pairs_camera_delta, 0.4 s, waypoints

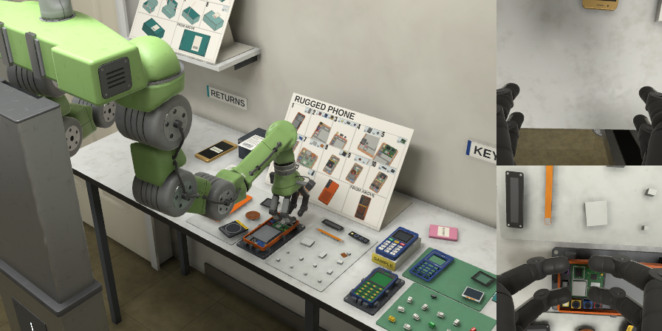R 122 148 1788, 14 89 43, -60 42 -68, 17, tips 18 -17 130, 18 17 131, -18 17 131, -18 -17 131. L -287 -121 2036, 3 86 50, 75 31 -59, 126, tips 18 74 147, 18 -74 147, -18 -74 147, -18 74 147. Base. Camera 1077, -3 -86 -50

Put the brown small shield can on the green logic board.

R: position x=+69 y=+23 z=-43 rotation rx=-4.3 ry=-21.2 rz=-21.4 grip=+1 thumb thumb_x=+0 thumb_y=+0 thumb_z=+1 index index_x=+0 index_y=+0 index_z=+0 middle middle_x=+0 middle_y=+0 middle_z=+0 ring ring_x=+0 ring_y=+0 ring_z=+0 | L: position x=+0 y=+0 z=+0 rotation rx=+0.1 ry=+0.0 rz=+0.0 | base forward=+0 left=+0 turn_left=+0.0
